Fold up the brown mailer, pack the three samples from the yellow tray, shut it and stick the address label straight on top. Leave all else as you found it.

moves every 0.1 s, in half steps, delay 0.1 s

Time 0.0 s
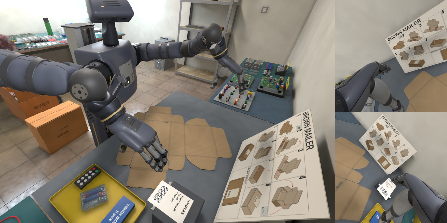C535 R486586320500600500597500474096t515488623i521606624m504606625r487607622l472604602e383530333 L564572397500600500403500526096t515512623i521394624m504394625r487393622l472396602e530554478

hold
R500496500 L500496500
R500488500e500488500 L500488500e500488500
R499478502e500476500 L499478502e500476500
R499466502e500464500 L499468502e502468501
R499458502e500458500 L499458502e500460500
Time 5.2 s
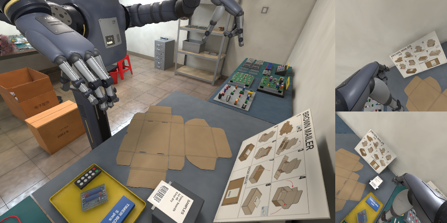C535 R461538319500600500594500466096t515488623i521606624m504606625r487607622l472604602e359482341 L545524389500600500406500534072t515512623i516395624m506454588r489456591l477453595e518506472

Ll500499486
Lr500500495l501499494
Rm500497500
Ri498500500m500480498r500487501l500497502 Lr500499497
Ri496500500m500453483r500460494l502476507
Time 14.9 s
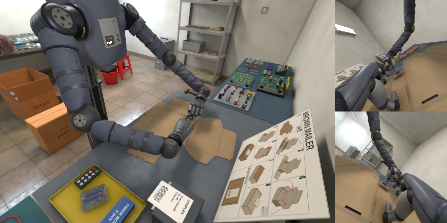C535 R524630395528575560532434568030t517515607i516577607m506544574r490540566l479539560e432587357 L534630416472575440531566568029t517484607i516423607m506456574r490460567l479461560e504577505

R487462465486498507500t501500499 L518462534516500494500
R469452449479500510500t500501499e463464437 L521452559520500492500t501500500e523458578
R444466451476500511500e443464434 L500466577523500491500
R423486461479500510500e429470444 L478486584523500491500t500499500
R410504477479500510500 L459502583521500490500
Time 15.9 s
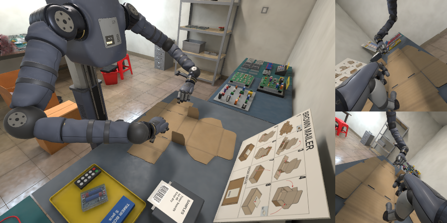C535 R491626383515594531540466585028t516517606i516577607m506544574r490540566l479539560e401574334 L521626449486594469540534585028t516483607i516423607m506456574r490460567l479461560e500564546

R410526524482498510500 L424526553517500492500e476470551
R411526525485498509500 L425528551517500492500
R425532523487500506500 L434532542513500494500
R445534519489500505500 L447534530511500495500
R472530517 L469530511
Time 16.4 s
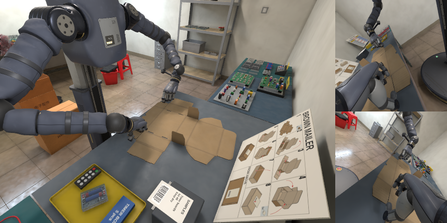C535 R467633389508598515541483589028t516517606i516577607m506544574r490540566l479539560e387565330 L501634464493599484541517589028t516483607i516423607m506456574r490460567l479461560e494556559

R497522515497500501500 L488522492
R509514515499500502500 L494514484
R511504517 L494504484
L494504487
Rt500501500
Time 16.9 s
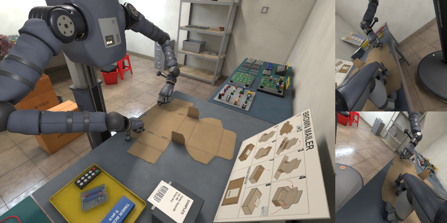C535 R464638393506599512542487590029t516516607i516577607m506544574r490540566l479539560e387568332 L497638464495599487541513590029t516484607i516423607m506456574r490460567l479461560e493558558

R503506507
Lt499497499
R503504507 L496504492
R504490508t500502499 L494490491
R505472511t500503499 L493472488t499496498
R508454517 L493454481
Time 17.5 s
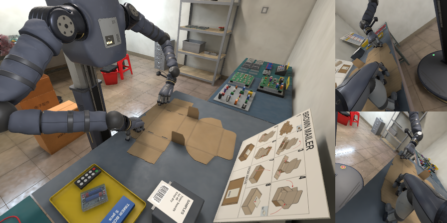C535 R464637393505599512542487590031t517515608i516577607m506544574r490540566l479539560e387568332 L496637463495599488541513590030t516485608i516423607m506456574r490460567l479461560e494558558

R511446527t499505498 L487444472
R517448540504500498500t498506497 L481448459496502502500t498494497
R522460550509500497500t498507497 L476460449492502504500
R528482559520500492500t498507497 L473482439482502510500
R530504560529498488500 L471504438473502516500t498496498e499538476
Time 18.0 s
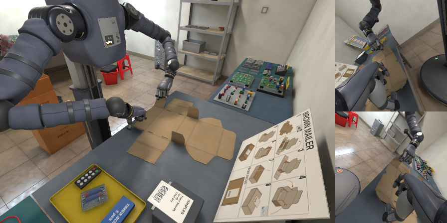C535 R467623400507599513542485590029t516516607i516577607m506544574r490540566l479539560e389567331 L493623457495599486541515590028t516483606i516423607m506456574r490460567l479461560e496555558

R528524552534498489500 L479524448469500518500e489544481
R522530539535500487500t501494502 L486530460467500517500t501506502
R518516531534500484500t501495502 L489516466466500516500t501505502
R510512525533500483500t501496501 L485512476466500516500t501505501
R508520524533500483500t501496501 L487520480467500514500t501504501
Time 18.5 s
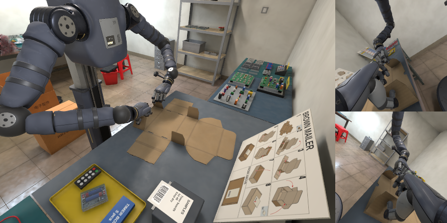C535 R474625413518590540537456581025t515520605i516577607m506544574r490540566l479539560e389577339 L488625443481590460538544581025t515480605i516423607m506456574r490460567l479461560e492566553

R508528520532500485500 L492526480470500513500
R508530513524500489500 L495528485476500511500t501502500
R504524508513500494500t501498500 L498524492487500506500
R498498499501500498500e502496494 L501500503498500499500
R494480487492500504500t500499500 L506480513508500496500t500501500
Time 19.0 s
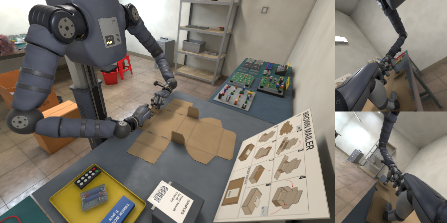C535 R475630418528575560532434568029t516516607i516577607m506544574r490540566l479539560e386586351 L485630439472575440531566568029t516484607i516423607m506456574r490460567l479461560e482579549

R488460461485500509500 L523458534516500494500e531444537
R482452436477500509500 L537452553523500491500
R500468421476500511500t500501500 L559470553524500489500t500499500
R521490413476500511500 L581490541524502489500
R531508406478500512500 L593506537524500489500
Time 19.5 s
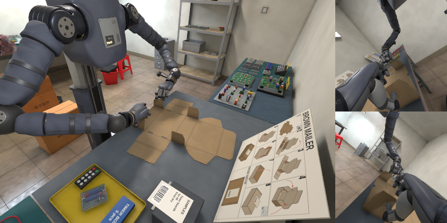C535 R473622405522586547536448578029t516516607i516577607m506544574r490540566l479539560e386573336 L493622449479586453536552578029t516484607i516423607m506456574r490460567l479461560e489565557

R529516402478498512500 L593516540521500490500
R516520403477498509500 L584522551521500490500e526478493
R505524405477500509500 L577524558524500489500
R500526406476500511500 L574526563524500489500
R498526408476500511500 L569526562522500488500
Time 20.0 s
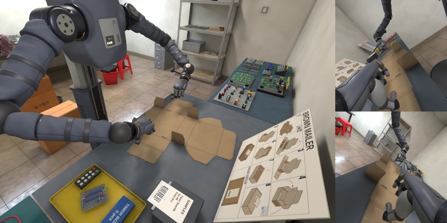C535 R478627378513595527540470587029t516517607i516577607m506544574r490540566l479539560e391566330 L518627463487595473540530587028t516483607i516423607m506456574r490460567l479461560e496559555

R499524422482500510500 L556522549518500490500
R499516447487500506500 L539516535513500494500
R499508473 L520508518508500496500
L506502506
hold
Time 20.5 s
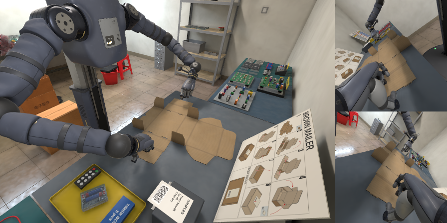C535 R478632359506599513541486590029t516517607i516577607m506544574r490540566l479539560e394563328 L531632475494599487541514590028t516483607i516423607m506456574r490460567l479461560e498557554

hold
hold
hold
R502518504 L498518496
R503534507e512514508 L497534493
R504532512 L495532489
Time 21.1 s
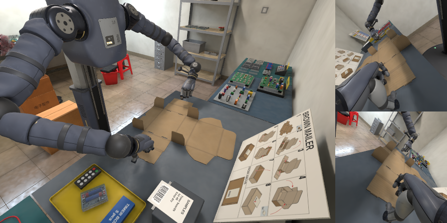C535 R478633359506599513541486590029t516517607i516577607m506544574r490540566l479539560e394564328 L531633475495599487541514590028t516483607i516423607m506456574r490460567l479461560e498558554

R507522514 L496522488
R508512517 L491512485
R506506516 L491504485
R505506511 L494504487
R503504509 L497502491
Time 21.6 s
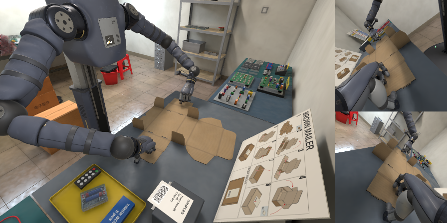C535 R479638363506599512542486590029t516516607i516577607m506544574r490540566l479539560e396567330 L530638472495599488541513590029t516484607i516423607m506456574r490460567l479461560e499561551

R503488509502500501500t499501499 L494488491
R504470512t499502499 L493468488t499498499e506484506
R508450520t498503498 L492450480t499497498e509476508
R512444529t498504498 L485442471t498496498
R519448544507500497500t498505497 L478448457495502504500t498495497
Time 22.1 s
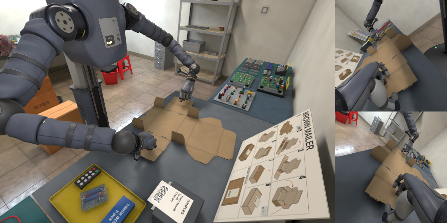C535 R480632364506599512542487590032t517513608i516577607m506544574r490540566l479539560e396564328 L530632470495599488541513590032t517487608i516423607m506456574r490460567l479461560e499557553

R525462557509500497500t498506497 L474462445491502506500t498494497
R527490561509498497500t498507497 L470490440491502506500t498494497
R524524554508498498500 L476524446494502506500t498495498
R512554522502498504500 L491554477501502503500
R499574490496498507500t500495502 L507576507507500500500t500505502
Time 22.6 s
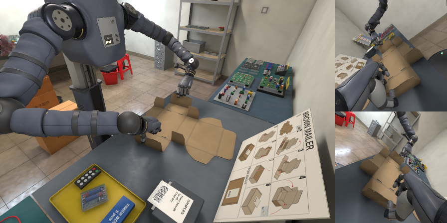C535 R485621376509598515542482589021t514525603i516577607m506544574r490540566l479539560e399565329 L524621459494598483541518589021t515476603i516423607m506456574r490460567l479461560e501557551

R500576488497500505500t501490504 L509578508508500503500t501510503
R506544506t501494502 L501542491t501505501
R501530517t501495501 L487528487t501504501e501512484
R501526520t501497501 L484526485t501503501e504510483
R511518519 L492520480
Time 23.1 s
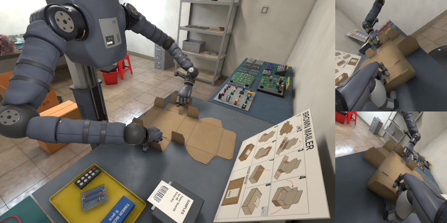C535 R485636376506599513542486590029t515517607i516577607m506544574r490540566l479539560e401572332 L524636458494599487542514590028t515483606i516423607m506456574r490460567l479461560e501562546

R513508516t501499500 L495506478
R508506513
R503504509 L497504493
R502492508t500502499 L497492493t500499499
R503476509502500501500 L497474491500500500500t500498499
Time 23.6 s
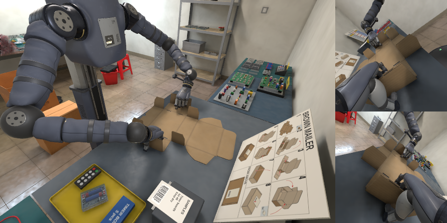C535 R487638379506599512542487590031t516514607i516577607m506544574r490540566l479539560e403573334 L522638455494599488542514590031t517486607i516423607m506456574r490460567l479461560e502563544

R507456514493500503500t500503499 L493456486505500496500
R509446523486500507500t499504499 L487448480514500493500t499497498
R512454529478500512500t499504498 L484454473523502491500t499496498
R512466525475500512500t499504498 L488464475525500490500
R501472498487500506500t499504498 L500470500513500494500t499497499
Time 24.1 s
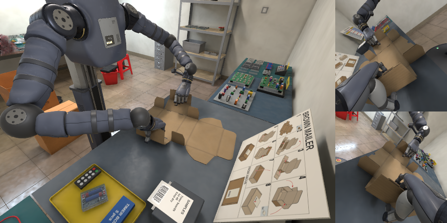C535 R488628382501600502542498591030t516515607i516577607m506544574r490540566l479539560e407570332 L521628452499600498542502591030t516484607i516423607m506456574r490460567l479461560e506558544

R485472468504500498500 L515472532497500501500
R472462448516500494500 L524464554484500506500
R470452444520500492500 L524454559479500510500e475470556
R481440459515500491500t500498501 L517438543486500507500t501501500
R493430478508500496500 L510430521492500504500
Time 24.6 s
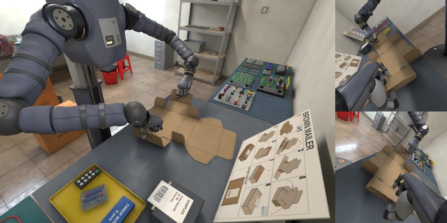C535 R484618374502600506542494591026t515519606i516577607m506544574r490540566l479539560e401562326 L525618461497600494542507590027t515482606i516423607m506456574r490460567l479461560e504552551

R498438492503500499500 L506440506
R499456497502500501500 L502456501
R500476500 L500476500t500501500
L498492499
hold
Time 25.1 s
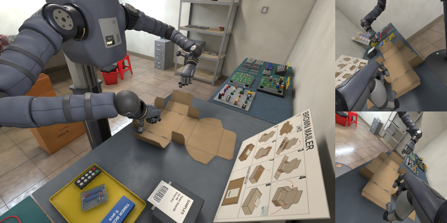C535 R483604371505599510542489590028t515517607i516577607m506544574r490540566l479539560e398556323 L526604463496599491542510590027t516482606i516423607m506456574r490460567l479461560e503546555

hold
R511502519t501504500i500496500e516506501 L481502492t500496500i500504500
R523502541497500501500t501505500i501490500 L458502487501500498500t501495500i501505500
R532502564494500501500i501495500 L434504480504500498500i501505500
R541506580493500503500i501495500 L417506474i501505500
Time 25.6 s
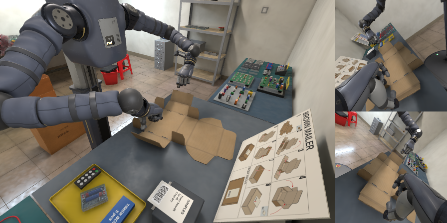C535 R486605375504600509542490590023t516520607i517573608m506544574r490540566l479539560e402558324 L522604461496600491542510590023t516480606i516426607m506456574r490460567l479461560e502546556

R546516586493500503500i500497500 L409514474504500498500t500498500i500505500
R546526583494502501500t500501500i500497500 L411524482507500497500i500503500
R543538576496502502500t501504500 L416538490507500497500t499500500i500502500r500500499e498512496
R542548571496500502500t501504500 L421550496507500497500t500494498i501507497m500500498r500500498l500500498
R540554570496500499500t500503499i500497499m500500499r500500499l500500499 L442560500507500497500t500499500i500501500m500500501r500500499l501500500
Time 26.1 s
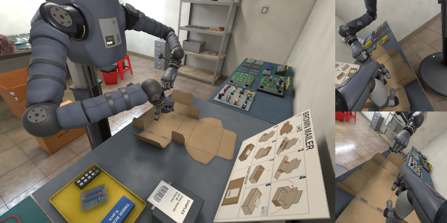C535 R498611397501600504543496590017t517524607i517567608m506544574r490540566l479539560e421571334 L498610456498600496542504591017t517477606i517432607m506456574r490460566l479461560e501549556

R540558567496500499500t500502500i500499500m500499500r500500499l501500500 L466566501t501495499i501504499m500500499r500499499l500500499
R534566558497500501500t500502499i500497499m500500499l500500499 L484556502t500500501i499497502m500500501r500500501l500500501
R527574546t500501500i500501500m500500501r500500501l500499500 L494540501r500500501
R515574529 L500520500i499497501m500500501
R506568513t500499501
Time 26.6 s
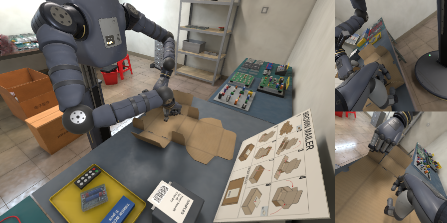C535 R508628414500600500542500591011t517528606i518565607m506543574r490540566l478539559e433581348 L489625457500600499542501591013t517473606i517434608m506457574r490460566l479461559e499556554

R502556504t500499500l501500500
R500542500 L500500500
R498526499
Ri499501502
R497524498498500503500t500500502m500500499r500500499
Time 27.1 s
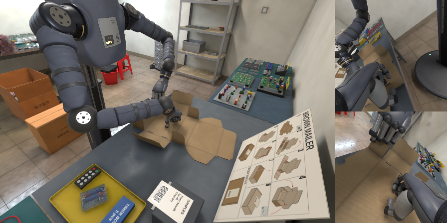C535 R509639416501600501543499590012t517528604i518566606m506543575r490540567l479539559e433584353 L489626456500600499542501591014t517474607i517433608m506457574r490460566l479461560e499556553

Rt501502501i500498501m500500497r500500497l500501498
Rt501505500i500496500l500500497
Rm500500497r500500497l501500497
Rt501503501i500498501m500500497r500500497l501501498
Rt501500502m500500497r500500497l501501498 L504500498
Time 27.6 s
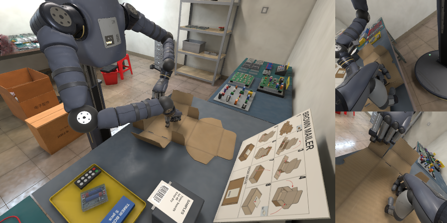C535 R509639416501600501543499590008t517531603i518563604m506543572r490540564l479539557e434584353 L489626457500600499542501591014t517474607i517433608m506457574r490460566l479461560e499556553

Rt500499502i499501502m500500497r500500497l500500498 L504500498
Rt500498503i499501503m500500497r500501498l500501498
Rt500497503m500500499l500501500
Ri499502503m500500501r500501501l500500501
Rm500500503r500500502l500499502 L503500499
Rt500497503m500500503r500500502l500499502 L503502499t501495500i501505500
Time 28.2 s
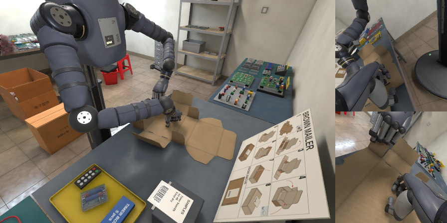C535 R509639417501600501543499590007t517531603i518563605m506543568r490541560l479541554e434584353 L489626457500600499542501591014t517474607i517433608m506457574r490460566l479461560e499556553

Rr500500502l500499502 L503508499
Rt500496503m500500502r500500502l500500502 L501510498i501505500
Lt500498500i500505500
Ri499503503m500500502 Li500505500
Rr500500501l501500501 Lt500498500i500505500
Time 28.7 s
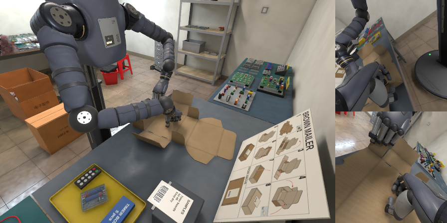C535 R509639417501600501543499590007t517531603i518563605m506543571r490541564l478540557e434584353 L489627457500600499542501591006t518468607i518439608m506457574r490460566l479461560e499557553

Lt500497500i501505500
Lt500496500i501505500
Lt500496500i501505500
Lt500501499i500501499
Lt500499498i500502498m500500499r500500499l500500499
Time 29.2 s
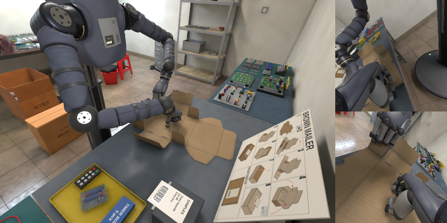C535 R509639417501600501543499590007t517532603i518563605m506543572r490541564l479540558e434584353 L489627456500600499542501591000t517465607i519446608m506456574r490460566l479461560e499557553

L503502499t501495496i501505496m500500497r500500497l500500497
Lt501490495i501508495l501500497
Lm500500497r500500497
L508496496t501490496i502508496m500500497r500500497l501499498
L518488490t501490495m500500497r500500497l501500498
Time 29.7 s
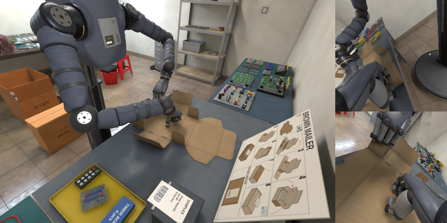C535 R509639417501600501543499590007t517532603i518563605m506543572r490541564l479540558e434584353 L489627457500600499542501591000t518464605i519449606m506456572r490460563l479461557e499557553

L532482485m500500497r500500497l500500498
R494522494 L541482481i502508495m500500497r500500497l500500498
L550486478m500500497l500500498
L554490476
L555500474i502509495m500500497r500499498l500499498
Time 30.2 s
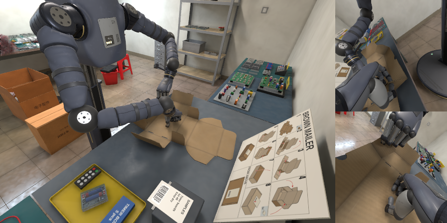C535 R509639417501600501543499590007t517532603i518563605m506543572r490541564l479540558e434584353 L496623453499600499542501591000t518463605i519449607m507456567r490460559l479460553e502556550

L557508475
L554518476
L551526476501500498500m500499498r499499499l500499499
L544526481
L533524486
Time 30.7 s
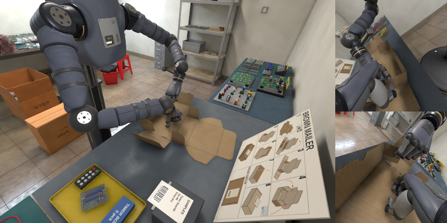C535 R509639417501600501543499590007t517532603i518563605m506543572r490541564l479540558e434584353 L509626447500600500543501591000t518463605i519449607m507455564r490459557l478459551e506558542

L523516491i502509494r500498499
L515508495
hold
hold
L492490504t499493497i501507496
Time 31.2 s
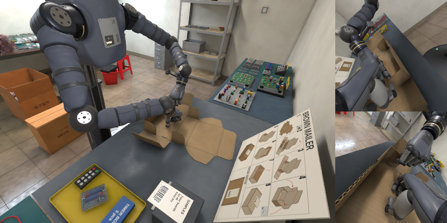C535 R509639417501600501543499590007t517532603i518563605m506543572r490541564l479540558e434584353 L513629445500600500543500591000t519463606i519449607m507454563r490457556l478458551e507560539

L478478512t500498499i501502499e498482521
L470478516t500501500i499500500
L466482518t500502500i497499499
L463486519t500504501i499497499
L465488517t500505501i499496499
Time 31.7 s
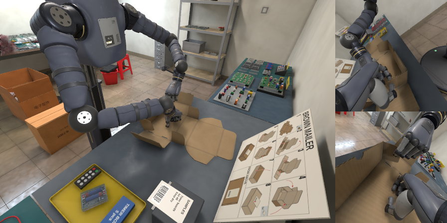C535 R509639417501600501543499590007t517532603i518563605m506543572r490541564l479540558e434584353 L506624448501600500542500591000t519465606i520448608m507455563r490457556l478458551e506557544

L479494510t499511500i498485500m500501505r500502504l500501504
R494520494 L497498501t498511500i497482501m500502507r500501503l500501503
R494508494 L513490487t498509501m500502507r500502506l501502505
R494490491 L526478472t499504500m500500506l500500503
R499464476 L531478449m500500505l500500503
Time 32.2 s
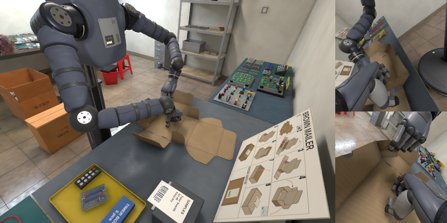C535 R509639416501600500543499590008t517531604i518564605m506543572r490541564l479540558e434584353 L502621450500600500542500591019t517478606i517429608m507457569r490459560l478460554e505556547

R509436458m500500502r500499501l500500501 L527486429r500500502l500500503
R514426442 L510512420r500500502l500500502
R517428434r500500501 L491540420r500500502
R522442426 L479558424r500500502l501500501e506536425
R525458418 L476564431r500500502
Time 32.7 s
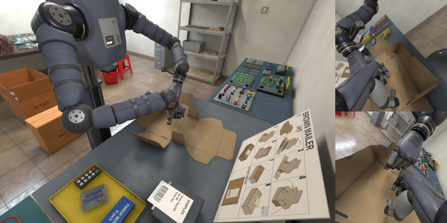C535 R511623404500600500543500590012t517528606i517566608m506543574r490540565l479539559e434577344 L506622431500600500542500591022t517479606i517428608m507457574r490460564l478460558e511561529

R531478413 L481562449
R533496414 L486560467l500501501
R527504429 L494552484
R520502448 L497542498
R509502475 L499526504
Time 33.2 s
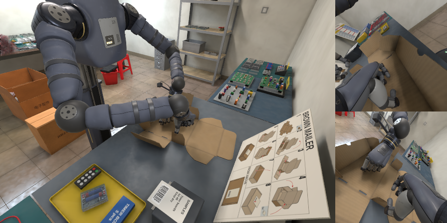C535 R519618382500600500543500590012t517528606i517566608m506543574r490540566l479540559e436570339 L502638418500600500542500591021t517479606i517428607m507457574r490460566l479461560e509570516

R506502492 L499524504t499500501
Lt499500502i499498502
hold
Li499498503
R501502498 Li499498503
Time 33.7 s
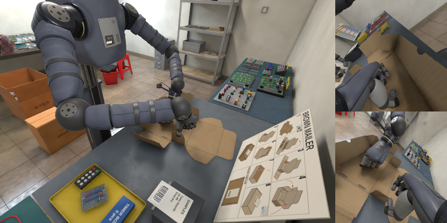C535 R520618379500600500542500591012t517528606i517566608m506543574r490540566l479540559e437570339 L502639418501600499542500591021t517479605i517428606m507457574r490460566l478461560e509570515

R502504497
Lt499500503i499497504
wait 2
Li499496504
hold
R504512498t501505500i501495500 Li499495504
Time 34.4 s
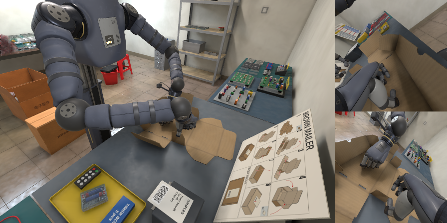C535 R520618379500600500543500591012t517528606i517566608m506543574r490540566l479540559e436570339 L502638418501600499542501591021t517479606i517429607m507457574r490460566l478461560e509570515

R504528498
R504540498t500504500i500495500 Li499494504
R504544498i500495500
R503536499t500501500i501495500 Lt498500503
Rt500502500i501495500 Li498493504
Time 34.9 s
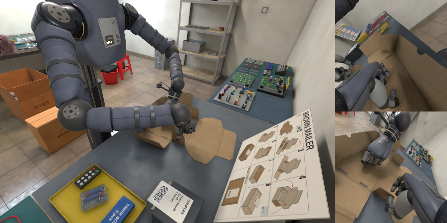C535 R520625379500600500543500590004t518533607i518560608m506543574r490540566l479540559e437572341 L502638418501600499542501591021t517479606i517429607m507457574r490460566l478461560e509570515

Rt500503500i501495500
Rt500503500i500495500
Rt500498500i500495500 Li498492505
Rt500501498i500499498m500500499
Rt501505496i501497496m500500497r500500498l500500498
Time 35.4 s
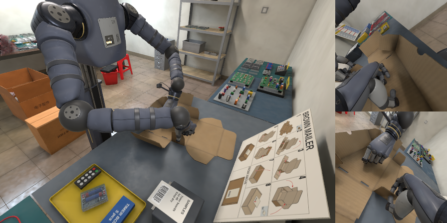C535 R520627379500600500542500591000t518535607i519553608m506543575r490540566l479540559e436573342 L502638418501600499542501591021t517479606i517429607m507457574r490460566l478461560e509570515

Rt501512495i502492495m500500497r500500497 Li498491505
Rt501511495m500500497l501500497
Rm500500497r500500497
R502504497t501511495m500500497r499500497l501500498
Rt501511494m500500497l500500498 Li498490504
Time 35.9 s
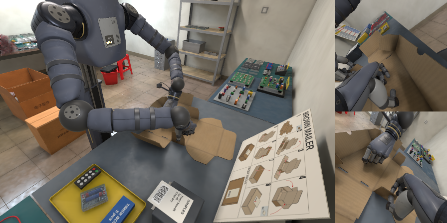C535 R520627379500600500542500591000t518536606i519551606m507544571r491540562l479540556e436573342 L502638418500600499542501591021t517478607i517429607m507457574r490460566l478461560e509570515

Rm500500497r500500497l500500498
hold
R496500499499500497500i501492495m500500497r500501497l500501498 Li498490504
R481490507497500491500
R464484515493500486500i501492495m500500497l500501498 Li498489504
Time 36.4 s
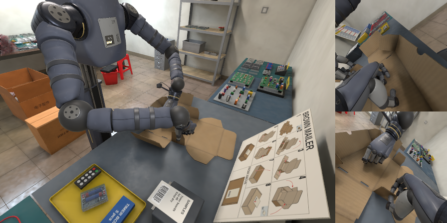C535 R520627379501600500542500591000t518536606i520551606m507545567r490540558l479540553e436573341 L502638418500600499542501591020t517478606i517428607m507457574r490460566l478461560e509570516

R450484522490500482500 Lt498502502
R444492527490500479500t502510495m500500497r500501499l500501499
R440504530491500477500
R438516529490500479500 Lt498502503i498489505
R441530528490498479500r499501499
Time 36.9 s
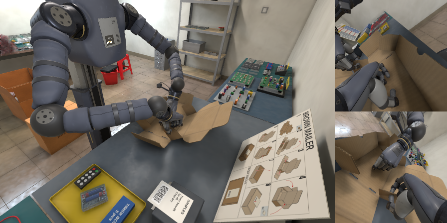C535 R508623385520598491543500590000t517537606i520551607m507545563r490542557l478542551e419573335 L502638419500600499542501591020t517478606i517428607m507457574r490460566l479461560e509570516

R451534523492498483500 L501518503t498503503
R465532517494500487500 L501504503
R478522512497500491500 L502478508
L502444518
L502420530495502497500t501499498i500503499
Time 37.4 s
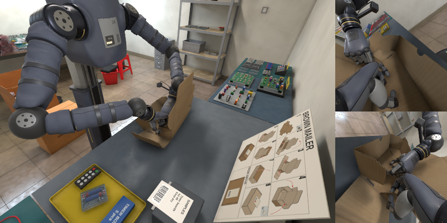C535 R498629389535592484542499591000t517537606i520551607m507545562r489542556l478542551e405575335 L502636419500600500543500591027t515480609i515420611m507457574r490460566l479461560e509569517

L502422544486504488500i502508496
L504438553479504481500i502509496e493464584
L503456550475506479500t501499499
Rt502509495i502491493r500501500 L501466549473506480500
L501470546473506480500
